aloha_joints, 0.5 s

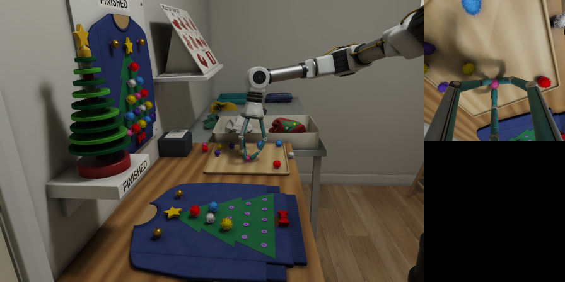R joints 46 67 -53 88 -96 74 74, 533 -352 848, 13 22 -97, -51 85 13, 19, tips 0 -15 200, 14 8 199, -15 9 200. Torso joints 387. Base. Camera 466 717 1281, 17 -93 -32, -98 -16 -6
[0.806, 1.162, -0.920, 1.537, -1.677, 1.289, 1.296, 0.11, 0.000, -0.015, 0.200, 0.014, 0.008, 0.199, -0.015, 0.009, 0.200, 0.387, 0.000, 0.000, 0.000]

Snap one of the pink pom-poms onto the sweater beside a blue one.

[0.846, 1.166, -0.908, 1.577, -1.673, 1.343, 1.339, 0.01, 0.000, -0.007, 0.197, 0.004, 0.002, 0.196, -0.004, 0.003, 0.196, 0.387, 0.000, 0.000, 0.000]
